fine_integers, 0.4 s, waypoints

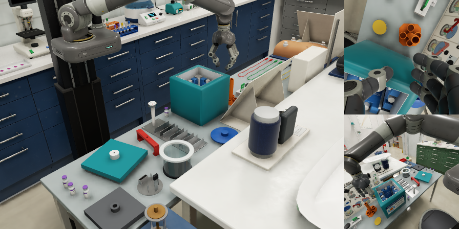R 453 575 242, 2 1 -100, 89 46 2, 32, tips 0 -27 175, 30 29 178, 0 28 178, -30 28 178. Camera 1503 -563 868, -68 52 -52, 62 78 -4
45342,57459,24171,16241,26726,290,3238,0,-2747,17526,3034,2884,17782,0,2821,17799,-3034,2768,17775

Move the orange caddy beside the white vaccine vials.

46134,63373,18621,15814,26865,578,3572,0,-3069,17574,3034,2813,17760,0,2851,17865,-3034,2819,17743
